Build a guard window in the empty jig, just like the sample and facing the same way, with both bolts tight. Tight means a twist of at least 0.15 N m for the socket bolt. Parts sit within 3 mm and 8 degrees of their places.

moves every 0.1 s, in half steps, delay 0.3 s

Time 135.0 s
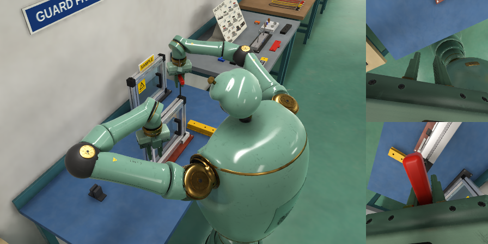C541 R491716562501600501402501479017e561665546 L469713443499600500592501538028e432648381

R508500499500542500500
R507500498498540499500
R506500499497534500500
R504500498499526502500
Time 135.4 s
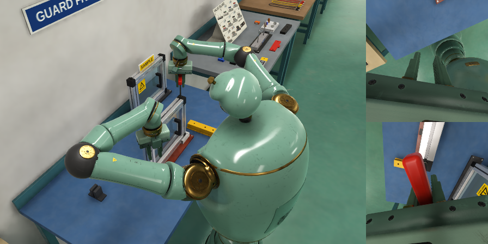C541 R493716562501600501400500510017e563667547 L469713443499600500592501538028e432648381

R503500500500516500500
hold
hold
R502500501500500500500
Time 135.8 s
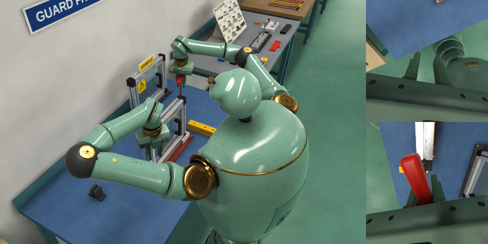C541 R493716562501600501403500526018e563667547 L469713443499600500592501538028e432648381

R502500501500496500500
R500500500500488500500
R497500500500482500500
R497496500500482500500
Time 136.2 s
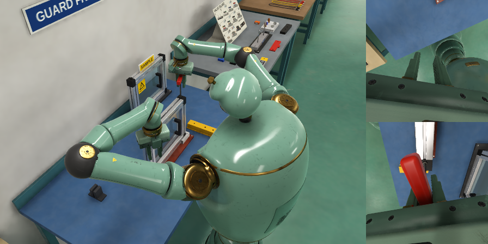C541 R493716562501600501403501524018e563667547 L469713443499600500592501538028e432648381

R500488500500484500500
R505478504500488500500
R515474509500486500500
R528488522502474501500
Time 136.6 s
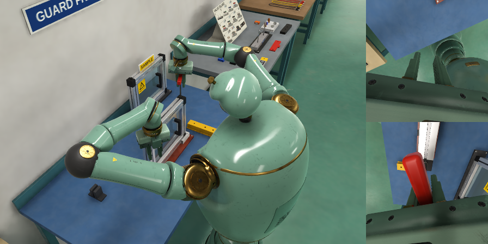C541 R493715562501600500401501512017e563666546 L469713443499600500592501538028e432648381

R539510538502460501500
R539542548500450500500
R535568553500446500500
R526586551500448500500
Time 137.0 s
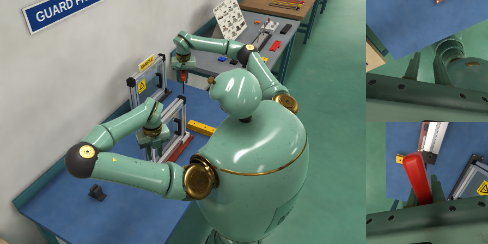C541 R498713567500600501400500492017e568665548 L469713443499600500592501538028e432648381

R520592546502450501500
R514598537502452501500
R509600530502456501500
R506602525502458501500
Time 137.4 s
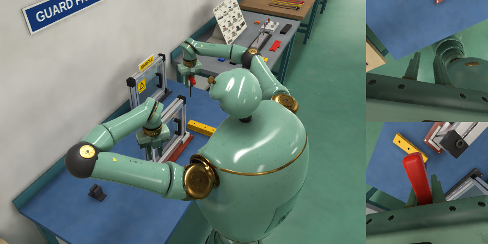C541 R505731578500600500412500453017e571673550 L469713443499600500592501538028e432648381

R505602519502460501500
R504602511502462501500
R502600504502466501500
R502588501503470502500
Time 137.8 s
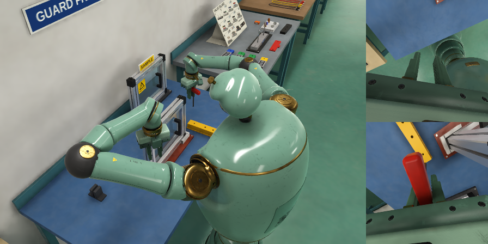C541 R507754583500600500432500427017e570685550 L469713443499600500592501538028e432648381

R501572496502476501500
R499546494502486501500
R501526496502492501500
R500510497
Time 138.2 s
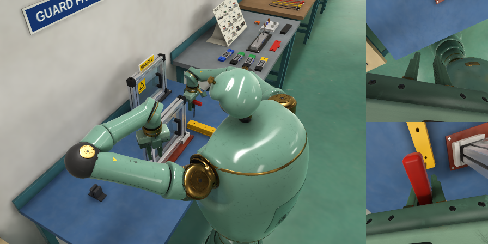C541 R507773584499600500450500413017e567696548 L469713443499600500592501538028e432648381

hold
hold
hold
hold
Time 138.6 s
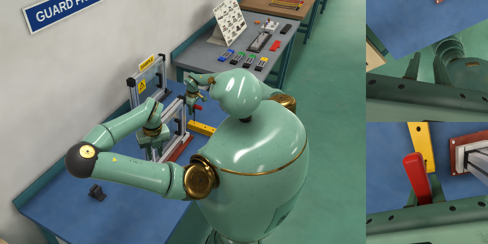C541 R507777583499600501454500411017e567698548 L469713443499600500592501538028e432648381

R501500498500498500500
R501504498
R502510497499500502500
R501516498499500502500
R501522498
R501530498
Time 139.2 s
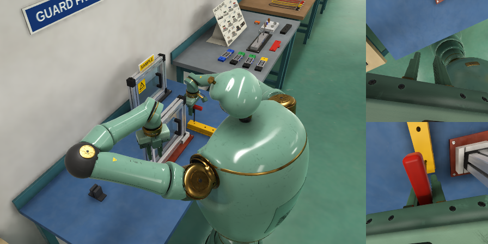C541 R507779583498600501454500411017e567699548 L469713443499600500592501538028e432648381

R500532500
R500526500
R501520498
R500510500
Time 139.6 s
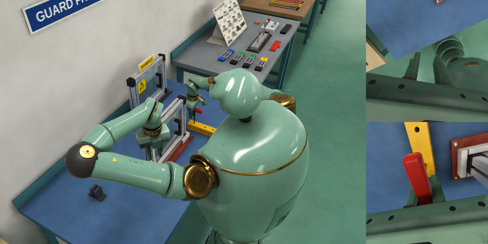C541 R508785583498600500454499411017e565702546 L469713443499600500592501538028e432648381

hold
hold
R501498498500500500524
hold
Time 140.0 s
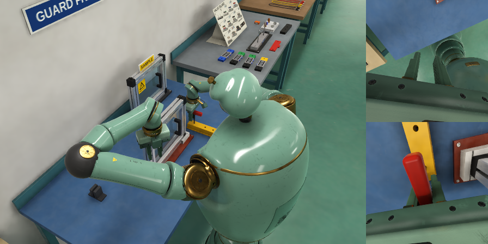C541 R507788583498600500454500411017e563704545 L469713443499600500592501538028e432648381

R502500501
hold
R501498498
R501488498
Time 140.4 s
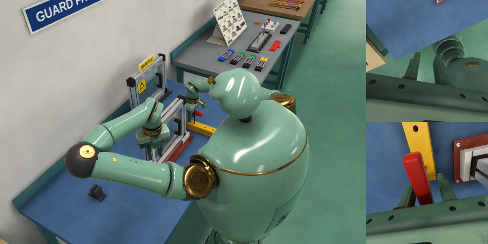C541 R508788583498600500454500411041e564704545 L469713443499600500592501538028e432648381

R500476500
R500458500
R500442500
R501432498
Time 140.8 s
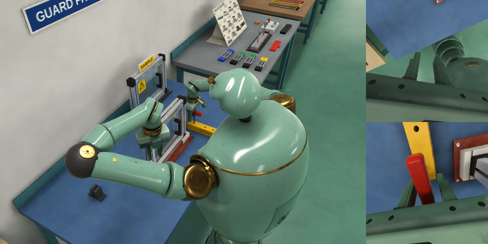C541 R508785583498600500454500411041e565703546 L469713443499600500592501538028e432648381

R501428498
R501426498
R501430498
R501446498
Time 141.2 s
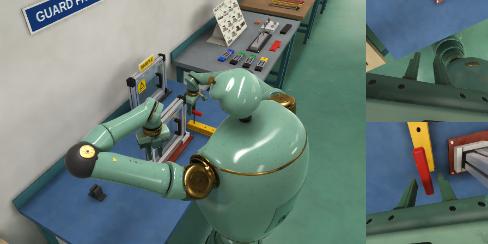C541 R508771583498600501454500411041e569694549 L469713443499600500592501538028e432648381

R501462498
R500480500
R500494500
hold
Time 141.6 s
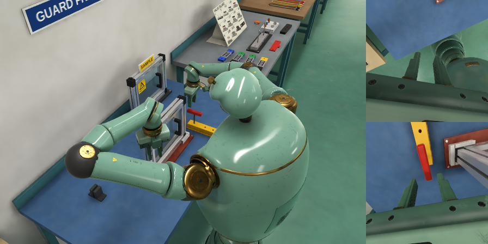C541 R508759583498600501454500411041e571687551 L469713443499600500592501538028e432648381

hold
hold
hold
hold
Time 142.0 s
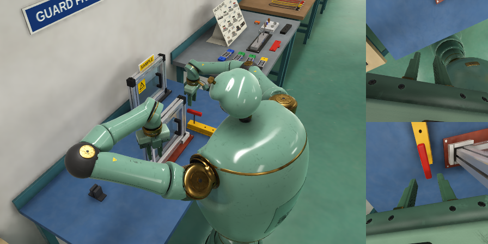C541 R508758583498600500454500411041e571687551 L469713443499600500592501538028e432648381

hold
hold
hold
hold
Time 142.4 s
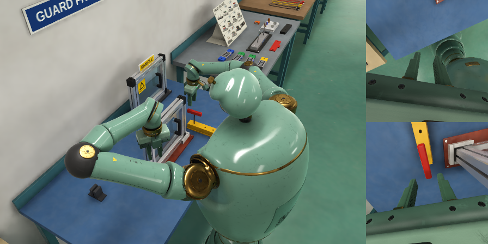C541 R508758583498600500454499411041e571687551 L469713443499600500592501538028e432648381

hold
hold
hold
hold
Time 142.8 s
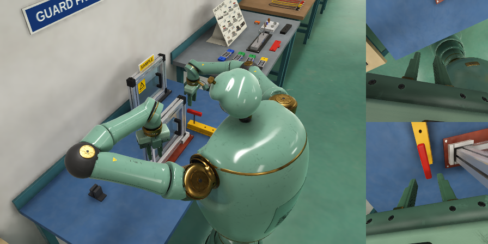C541 R508758583498600500454499411041e571687551 L469713443499600500592501538028e432648381

done
